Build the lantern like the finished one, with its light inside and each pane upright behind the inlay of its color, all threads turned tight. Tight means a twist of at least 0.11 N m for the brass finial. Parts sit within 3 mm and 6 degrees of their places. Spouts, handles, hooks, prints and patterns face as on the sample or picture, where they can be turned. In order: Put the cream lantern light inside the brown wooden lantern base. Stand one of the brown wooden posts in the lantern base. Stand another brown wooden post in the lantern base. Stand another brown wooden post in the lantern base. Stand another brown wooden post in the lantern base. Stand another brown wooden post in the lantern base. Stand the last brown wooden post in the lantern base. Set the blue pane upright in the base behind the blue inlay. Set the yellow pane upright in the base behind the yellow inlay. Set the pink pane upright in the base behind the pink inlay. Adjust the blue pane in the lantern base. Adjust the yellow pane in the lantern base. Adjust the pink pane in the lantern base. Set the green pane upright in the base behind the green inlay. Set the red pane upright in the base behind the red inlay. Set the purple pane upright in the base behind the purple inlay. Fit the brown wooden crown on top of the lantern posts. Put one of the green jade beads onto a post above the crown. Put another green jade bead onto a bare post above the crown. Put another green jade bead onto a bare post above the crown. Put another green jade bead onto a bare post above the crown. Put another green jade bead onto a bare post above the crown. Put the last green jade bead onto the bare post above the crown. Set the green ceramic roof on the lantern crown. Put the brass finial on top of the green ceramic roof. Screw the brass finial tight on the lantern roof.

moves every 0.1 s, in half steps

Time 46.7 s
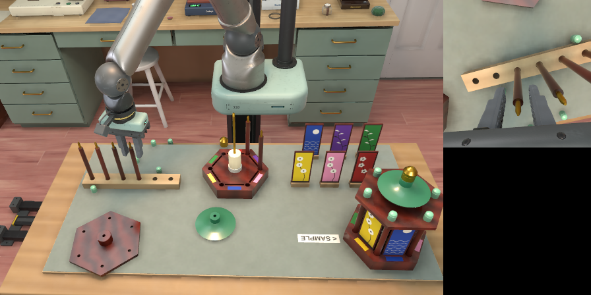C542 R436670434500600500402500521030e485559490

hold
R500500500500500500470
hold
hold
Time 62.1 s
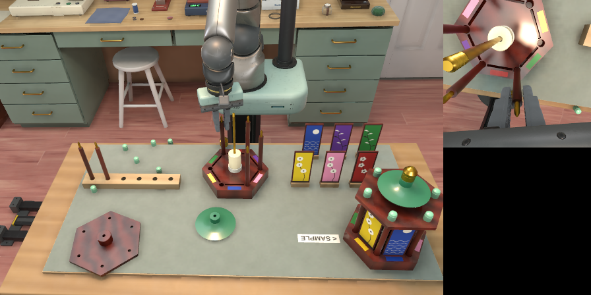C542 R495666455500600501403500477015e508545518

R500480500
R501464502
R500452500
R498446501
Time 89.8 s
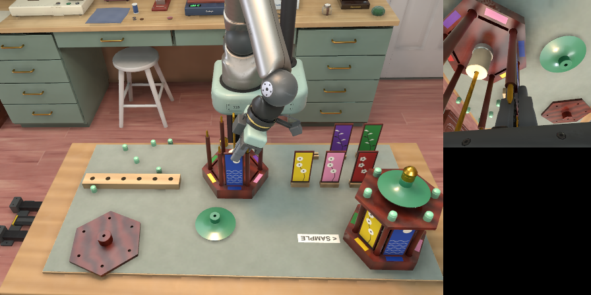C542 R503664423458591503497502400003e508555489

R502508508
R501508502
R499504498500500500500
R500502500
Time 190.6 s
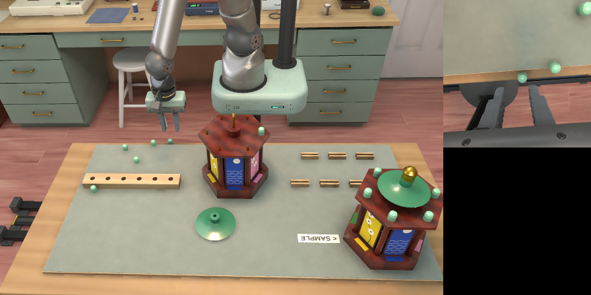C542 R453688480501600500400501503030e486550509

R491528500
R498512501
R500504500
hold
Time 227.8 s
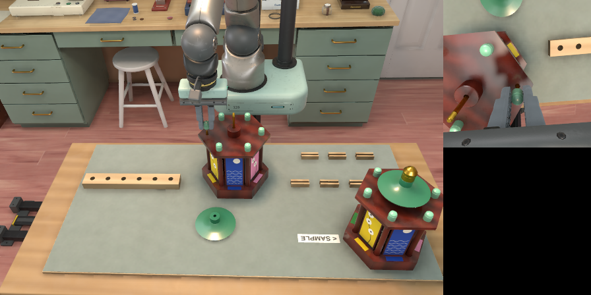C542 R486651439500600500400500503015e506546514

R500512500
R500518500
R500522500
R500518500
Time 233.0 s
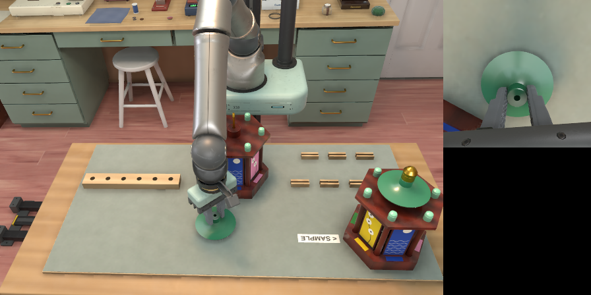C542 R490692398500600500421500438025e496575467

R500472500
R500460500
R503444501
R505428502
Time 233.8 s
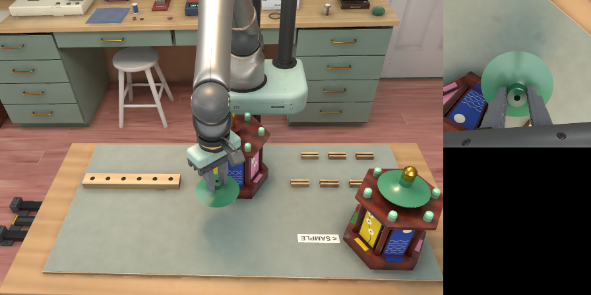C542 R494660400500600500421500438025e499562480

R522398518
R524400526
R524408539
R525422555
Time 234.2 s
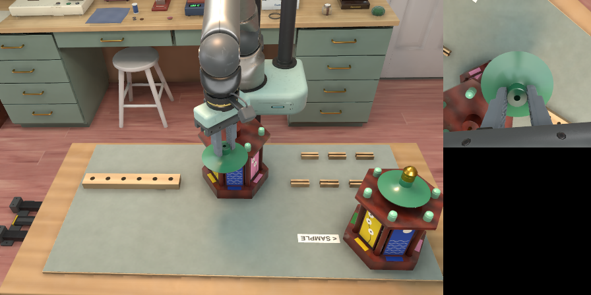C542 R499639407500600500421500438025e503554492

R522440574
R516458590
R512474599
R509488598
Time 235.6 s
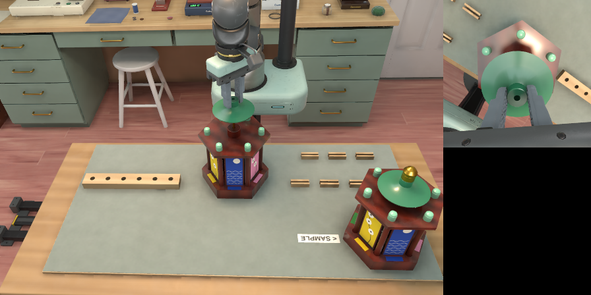C542 R503633439500600500421500438025e510544524

R500502500
R500508500
R500512500
R502516499
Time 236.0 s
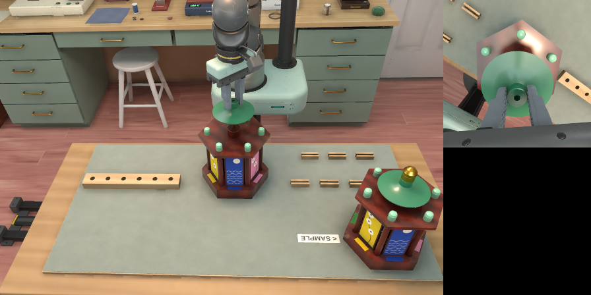C542 R503635439500600500421500438025e510544523

R500522500
R500530500
R500536500
R500536500
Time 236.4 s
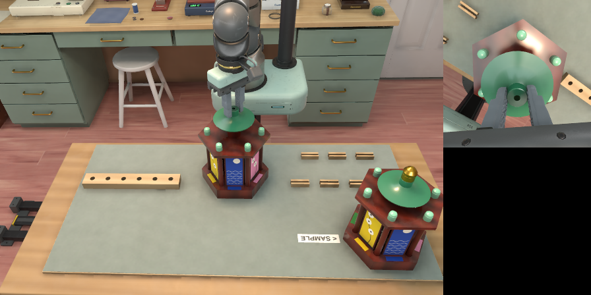C542 R504641439500600500421500438025e510544521

R500532500
R500522500
R500514500
hold
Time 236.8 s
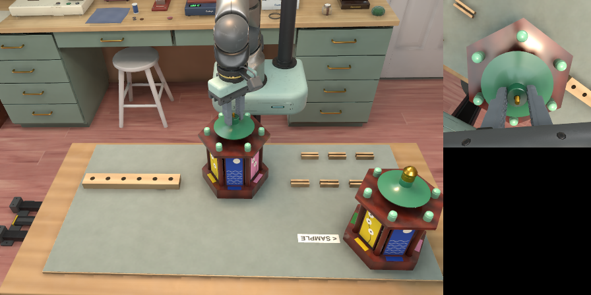C542 R504647439500600500421500438025e509545518

hold
R500502500500500500521
hold
hold
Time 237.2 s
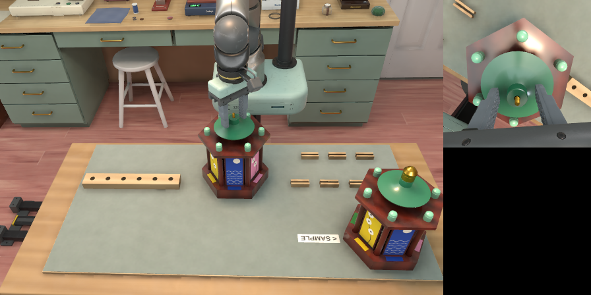C542 R504647439500600500421500438046e509545518

hold
R500498500
R500490500
R500478500
R498462501
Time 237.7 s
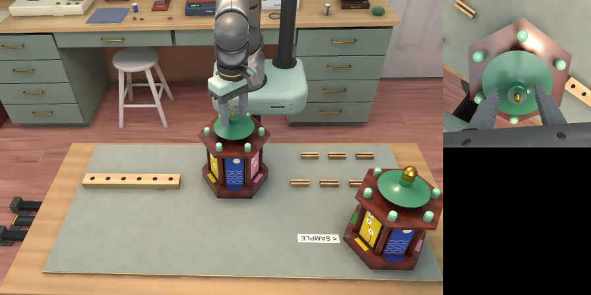C542 R504645439500600500421500438046e509544519

R497450504
R491458513497496499500
R482474527496492496500
R471494546492484493500
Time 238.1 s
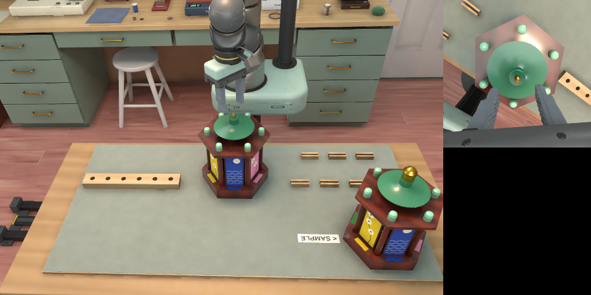C542 R501636442502600498423500436046e511543526

R463510561488476490500
R462520571487472487500
R462524571487472484500
R464526572487472484500
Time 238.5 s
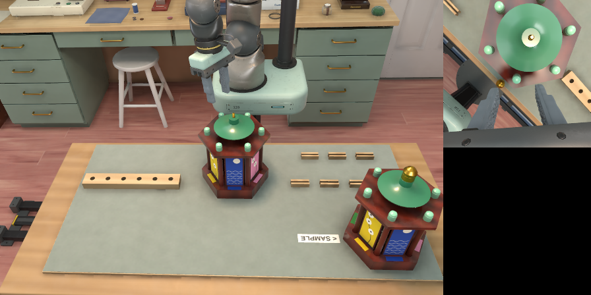C542 R493640457513599490437500422046e513543539

R467532573487470484500
R472540570489470483500
R480550564491470482500
R488562553493468481500
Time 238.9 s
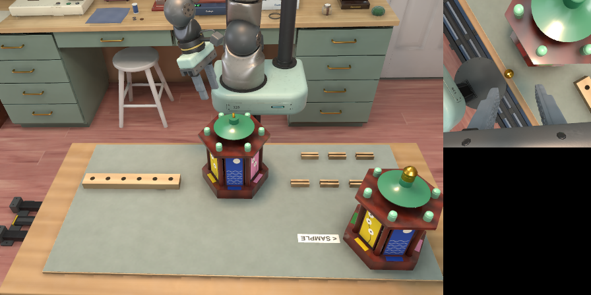C542 R487649472529595486456500410046e513543543

R498570541493468481500
R509578522493470481500
R518582509495470482500
R525582496497470481500
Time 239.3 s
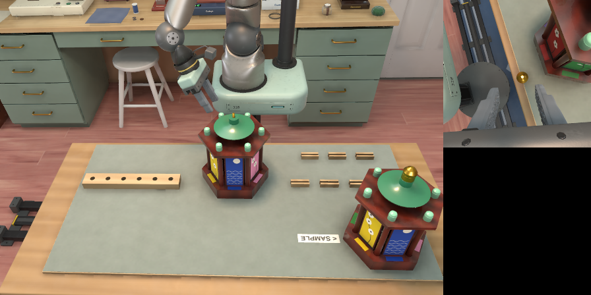C542 R489666478545589490478500402046e503544524

R529580486497472481500
R527576482497478486500
R521568483497484490500
R514546488499490494500
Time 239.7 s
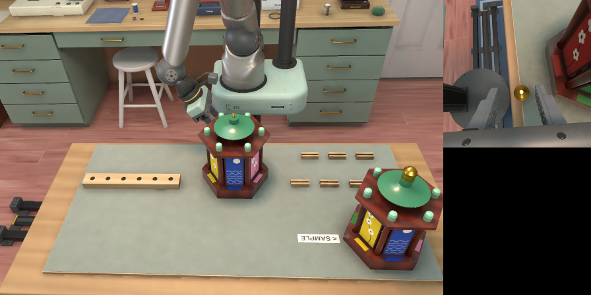C542 R495682475557582497495500400046e492552500

R508528494
R504512498
hold
R500500500
hold
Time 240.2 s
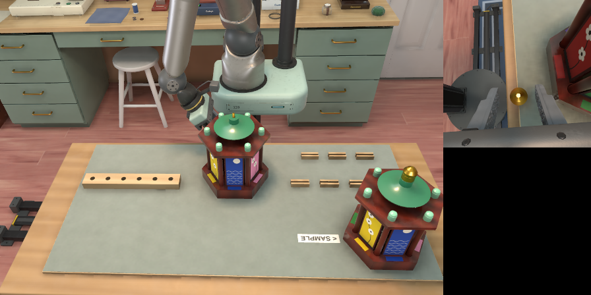C542 R496686474557582498497500400046e490555496

R500502500
R499510498
R499520498
R497534499
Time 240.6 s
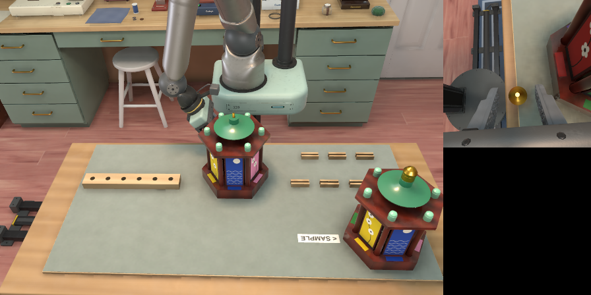C542 R496690474557582498497500400046e488556494

R498542501e462526474
R500534500e464520487
R500518500498502501500e476512496
Re489504501
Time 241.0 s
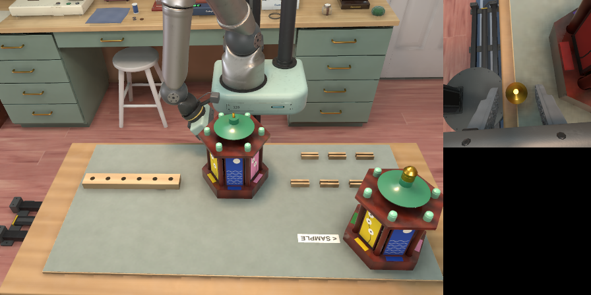C542 R496696473557582498496500400046e482560490

R500502500
hold
R500500500500498500460
R500500500500498500460
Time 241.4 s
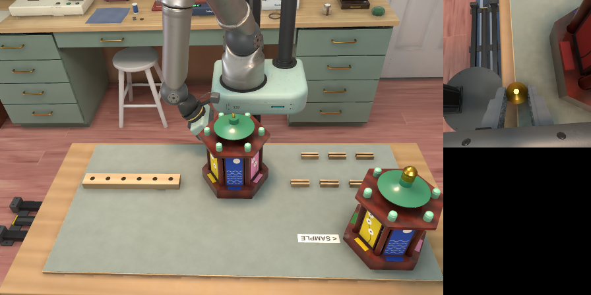C542 R495696473557582498497500400026e481560490

R500500500500500500473
hold
hold
R500494500
R498486501e500490518
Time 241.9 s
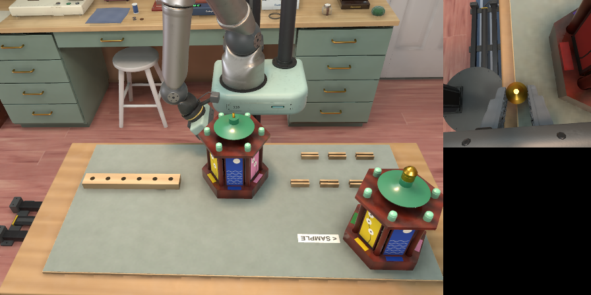C542 R495695473557582498497500400026e481560491

R494470501e504482534
R485456501500498500500e516474541
R473440500500494500500
R459428498500492500500
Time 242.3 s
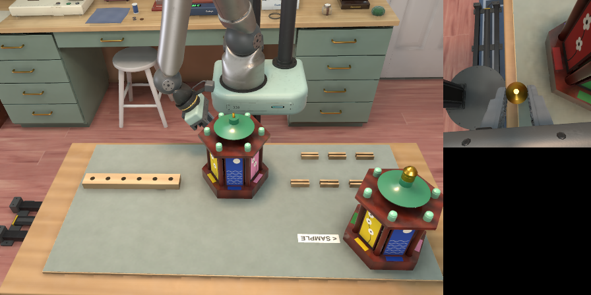C542 R491684474557582499500499400026e485555499

R450418494501492497500
R451414487501492497500
R462412474500490500500
R479410463500490500500
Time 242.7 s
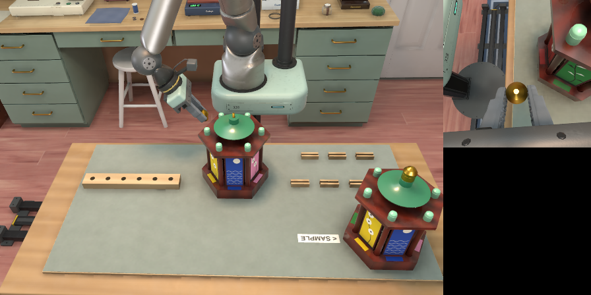C542 R482664469557582503506500400026e491549509

R501412453500490500500
R520418447500490500500
R538424443500490500500
R548430440499490498500
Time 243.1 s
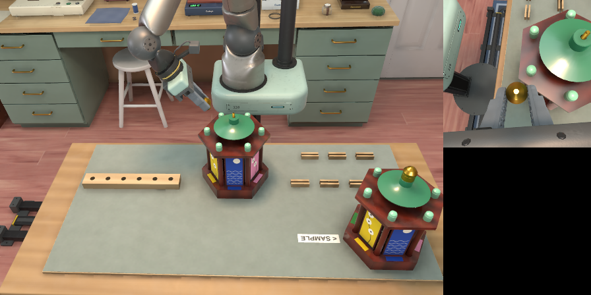C542 R487647458556582508514500401026e497547513

R555434441501490497500
R560438441501492497500
R558448442500492500500
R551462445500492500500
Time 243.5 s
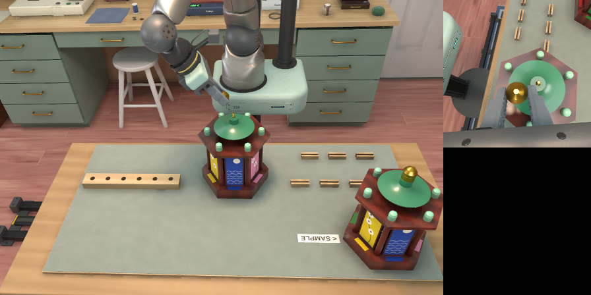C542 R499634445556582512521500402026e501547512

R537486457499496498500
R521506471499498498500
R511516486
R504518494
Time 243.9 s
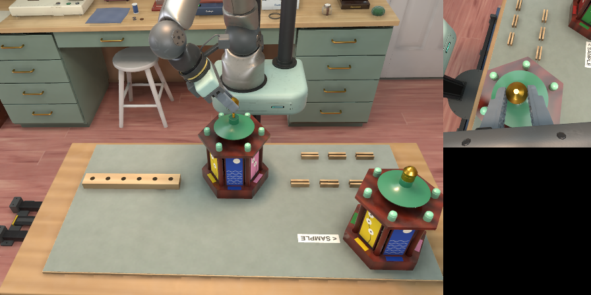C542 R504635439556582513523500403026e501548508

hold
hold
R500500500
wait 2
R500502500
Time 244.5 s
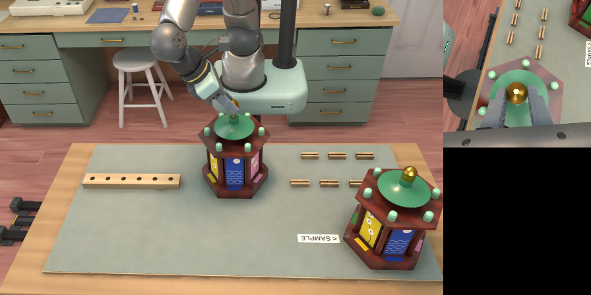C542 R504636439556582513523500403026e500548507

R500504500
R500506500
R501510502
R500512500
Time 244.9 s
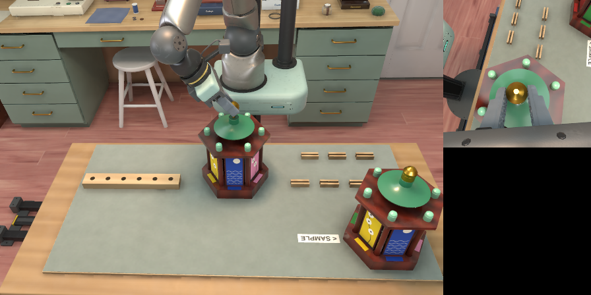C542 R504638439556582513523500403026e500548507

R500514500
R500514500
R500510500
hold
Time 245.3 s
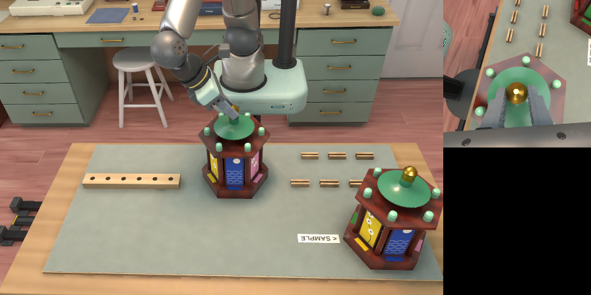C542 R504640439556582513523500403026e500549505

R500504500
hold
hold
hold
R500504500500500500518
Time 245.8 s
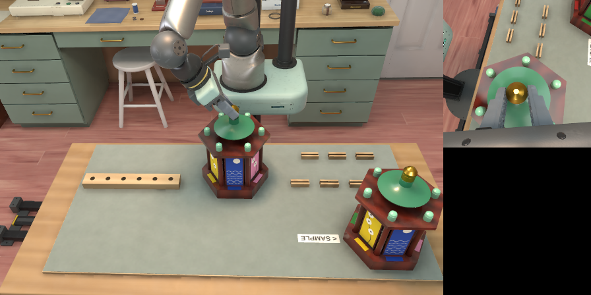C542 R504640439556582513523500403027e500549505

hold
hold
R501494502
R500484500
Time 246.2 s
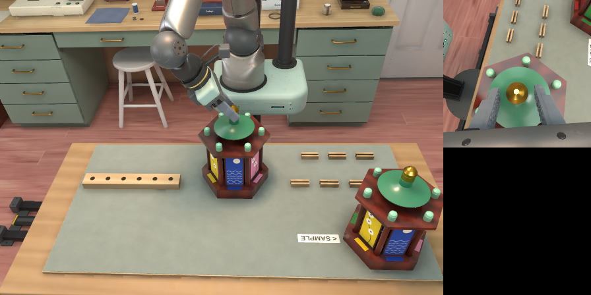C542 R504640439556582513523500403044e500549506

R500470500
R500456500499498503500
R498456501497494508500
R498468501495490516500
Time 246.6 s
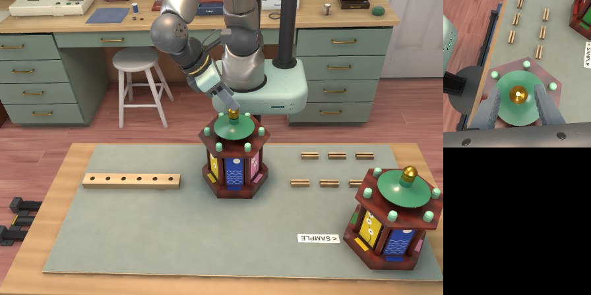C542 R503631439552584513526499403044e501547509

R498482501494488523500
R499492503491484527500
R500498500489482528500
R500500500490482530500
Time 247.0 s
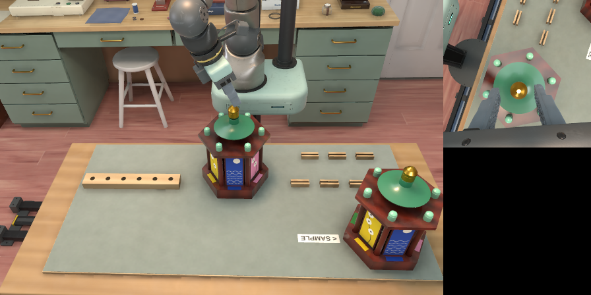C542 R503630439532594512537499407044e505546515

R502500499488484529500
R502500499487484527500
R500500500487482527500
R499502498487482527500
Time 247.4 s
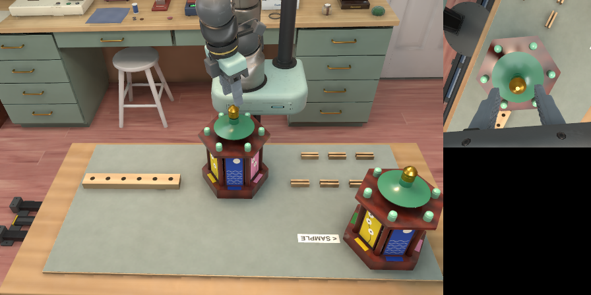C542 R503630439510599505550499413044e509544521

R499512498488486521500
R499524498492492515500
R499534498496496509500
R500538500497498504500
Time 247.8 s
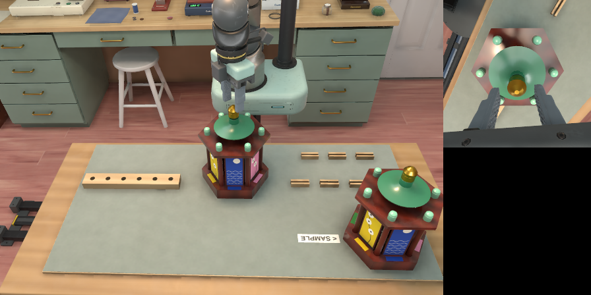C542 R503636439500600500555500416044e510544523

R500538500
R500532500500500500478
R500520500
R500508500500500500473
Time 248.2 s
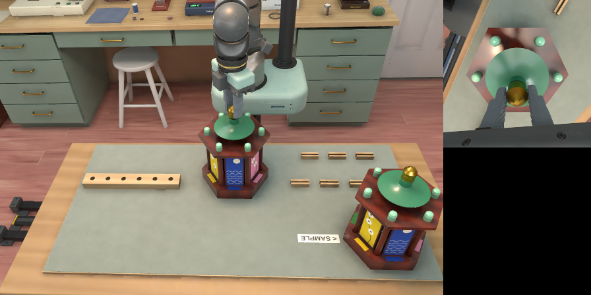C542 R503640439500600500555500416026e510544521

R500508500
hold
hold
R500510500
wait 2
R500510500501516497500
R500510500499538498500
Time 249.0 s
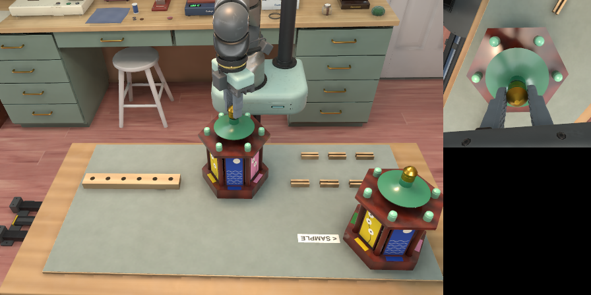C542 R503640439500600500551500414026e510544521

R500510500500568500500
R500510500500594500500
R500510500500606500500
R500510500502610499500
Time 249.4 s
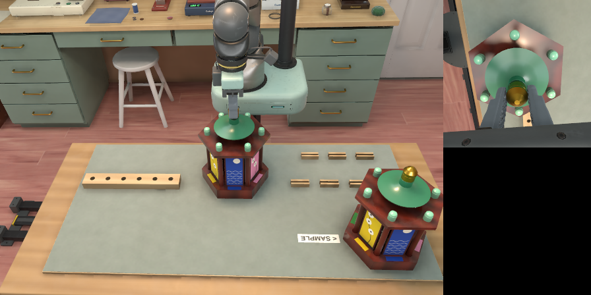C542 R503641439500600499490499401026e510544521

R500510500500610500500
R500510500500608500500
R500510500500608500500
R499510498500610500500
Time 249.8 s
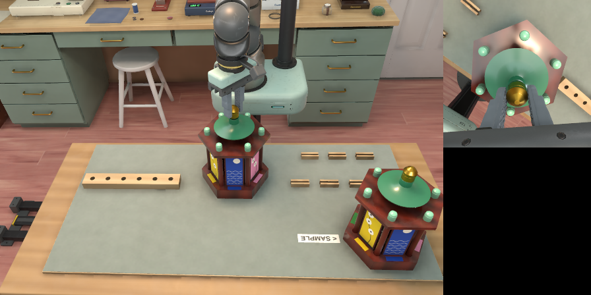C542 R503641439499600499420499440026e510544521

R499510498499610498500
R499510498500608500500
R499510498500608500500
R499510498499610498500
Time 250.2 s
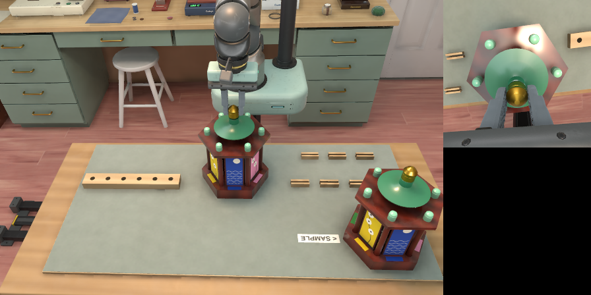C542 R503641439499600500402499517026e511544521

R499510498500610500500
R499510498500608500500
R499510498499610498500
R499510498499610498500
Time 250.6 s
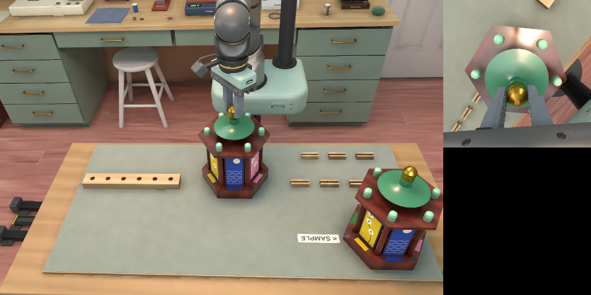C542 R503641439499600500446500584026e511544521

R499510498500610500500
R499510498500608500500
R500508500499608498500
R500508500500610500500
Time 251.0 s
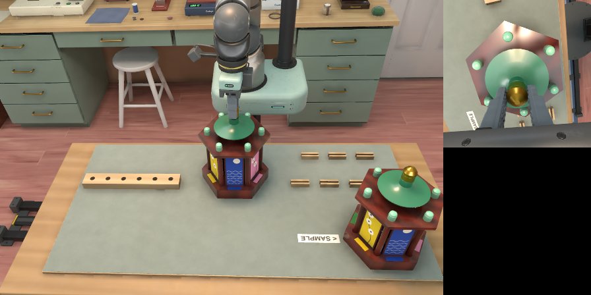C542 R503641439500600500525500597026e511544520

R500508500500610500500
R498508501500598500511
R498508501500546500500
R499506498500488500500
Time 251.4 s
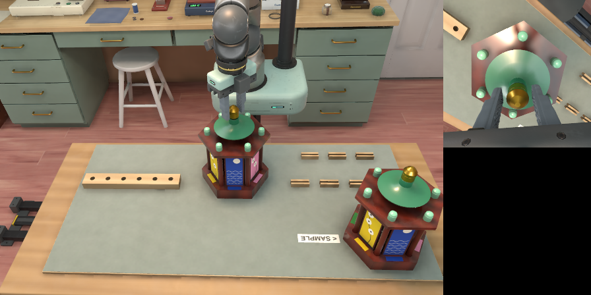C542 R503642439500600501577499564037e511544520

R502500499500438500500
R500500500500404500500
R500500500500392500500
R500500500500392500500
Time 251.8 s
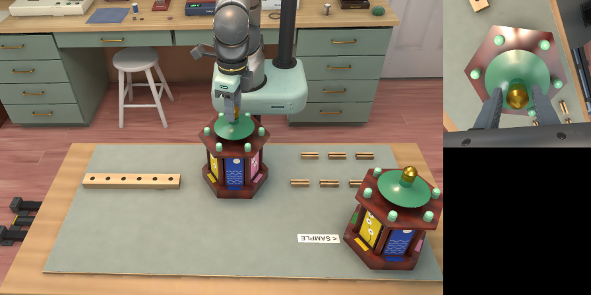C542 R503642439500600501524499597037e511544520

R500500500500390500500
R500500500500390500500
R500500500500390500500
R500500500500390500500
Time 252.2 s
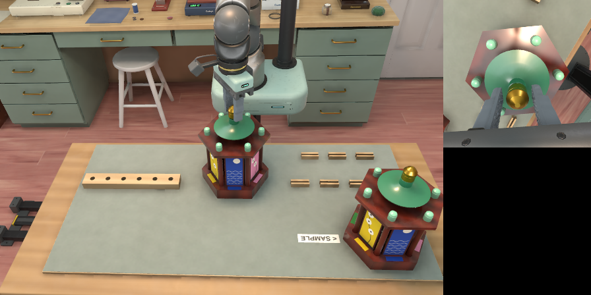C542 R503642439499600500444500583037e511544520

R500500500500390500500
R500500500500390500500
R500500500500390500500
R500500500500390500500
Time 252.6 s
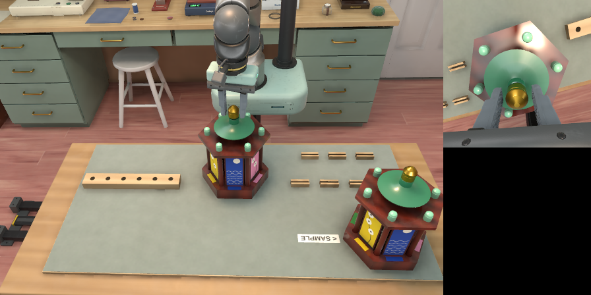C542 R503642439500600499401500514037e511544521

R500500500500390500500
R500500500500392500500
R500500500500392500500
R500500500500390500500
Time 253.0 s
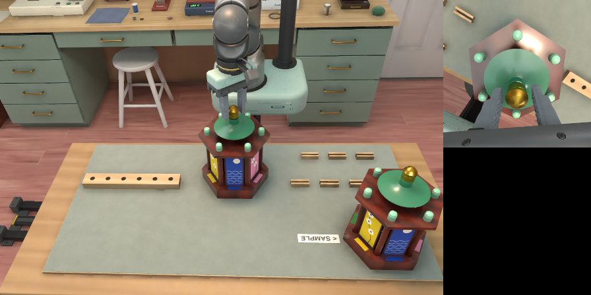C542 R503642439500600499423500436037e510544521

R500500500500390500500
R500500500500390500500
R500500500500390500500
R500500500500390500500
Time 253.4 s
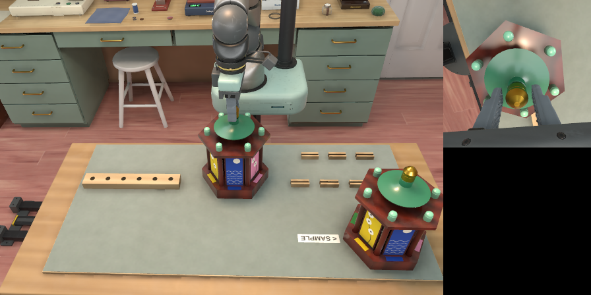C542 R503642439501600500496500400037e510544521

R500500500500390500500
R500500500500398500500
R500502500500438500500
R500502500498478501500
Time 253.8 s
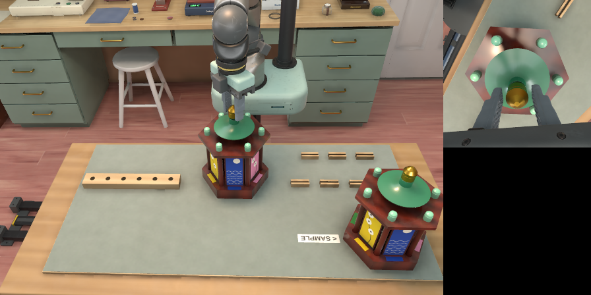C542 R503642439501600500561500420037e510544520

hold
hold
R500500500500518500492
R500500500500540500500
